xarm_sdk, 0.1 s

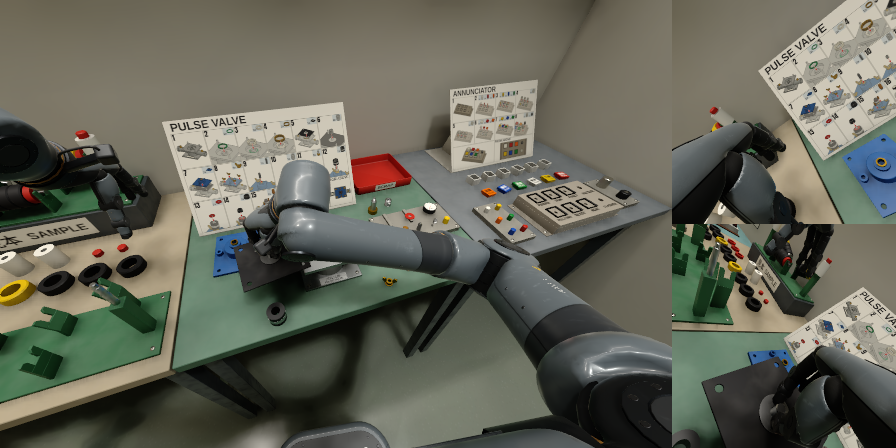R 468 84 135, 0 0 -100, 68 73 0, 0, tips 16 35 123, 25 58 124, 6 45 64, -14 43 57. L 521 328 233, 1 -1 -100, -97 -26 0, 96, tips 17 13 122, 29 -106 123, 6 -107 125, -18 -107 121. Base. Head -8 45. Camera 131 -11 536, 70 -10 -71, -14 -99 0
right.set_servo_cartesian([467.9, 83.9, 135.2, 179.8, -0.1, 136.8])
right.set_gripper_position(1)
right.move_thumb(15.5, 35.0, 123.3)
right.move_index(24.5, 58.2, 124.4)
right.move_middle(5.6, 45.1, 63.5)
right.move_ring(-13.6, 43.0, 56.6)
left.set_servo_cartesian([520.7, 328.0, 233.4, -179.8, -0.5, -75.1])
left.set_gripper_position(850)
left.move_thumb(16.9, 12.6, 122.0)
left.move_index(29.1, -106.0, 123.5)
left.move_middle(5.6, -106.9, 124.6)
left.move_ring(-18.0, -107.0, 121.0)
base.move(0.0, 0.0, 0.0)
head.move(-7.9, 45.0)

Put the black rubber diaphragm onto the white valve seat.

right.set_servo_cartesian([487.7, 36.7, 144.1, 180.2, 0.2, 135.8])
right.set_gripper_position(0)
right.move_thumb(19.1, 47.6, 119.3)
right.move_index(23.6, 45.7, 119.4)
right.move_middle(5.6, 45.3, 64.3)
right.move_ring(-13.4, 42.2, 57.3)
left.set_servo_cartesian([520.6, 328.1, 233.5, -179.8, -0.5, -75.1])
head.move(-8.0, 45.0)
